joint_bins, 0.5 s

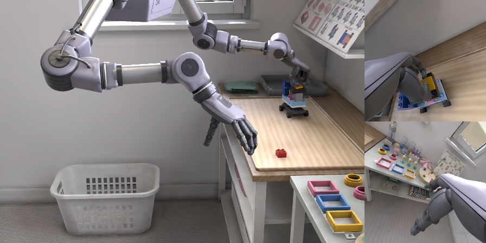R joints -24 51 126 27 -58 32, 397 -406 254, 0 0 -100, 100 0 0, 96, tips 15 -12 123, 26 105 124, 5 106 125, -16 106 122, -40 102 103. L joints 8 35 73 18 -51 34, 494 585 146, 2 -5 -100, -81 -58 2, 3, tips 17 -33 106, 22 -57 106, 5 -45 63, -12 -43 56, -28 -40 51. Torso joints 736. Base. Camera 640 -1540 732, -29 90 -34, 95 31 -1

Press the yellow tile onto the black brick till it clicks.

125 132 128 128 131 131 255 128 128 128 128 128 128 128 128 128 128 128 128 128 128 128 125 124 124 126 134 128 9 127 133 131 128 124 132 128 128 128 128 128 128 128 128 128 128 128 128 128
